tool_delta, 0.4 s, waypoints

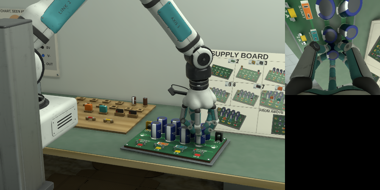R 179 540 1365, 6 99 12, 100 -7 6, 28, tips 0 -22 145, 21 -7 146, 13 18 146, -13 18 145, -21 -7 145. Base. Camera 607, 0 30 96, 100 1 0

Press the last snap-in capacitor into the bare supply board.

R499498510500500500485t500530479i461515465m478464467r524467465l539512467 B500500500
